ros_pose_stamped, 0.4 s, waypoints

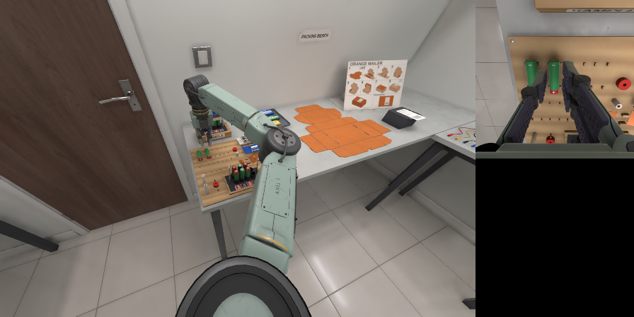R 806 199 67, 2 2 -100, 42 -91 -1, 22. Base. Head 4 44. Camera 238 7 521, 72 5 -70, 7 -100 0
pose: {position: {x: 0.8058, y: 0.1985, z: 0.0671}, orientation: {x: -0.977, y: -0.214, z: -0.011, w: 0.009}}
gripper: {position: 0.0215}
base: {forward: 0.0000, left: 0.0000, turn_left: 0.000}
head: {pan: 0.075, tilt: 0.770}

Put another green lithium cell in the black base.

pose: {position: {x: 0.8094, y: 0.2013, z: 0.0243}, orientation: {x: -0.976, y: -0.218, z: 0.001, w: 0.000}}
head: {pan: 0.072, tilt: 0.770}
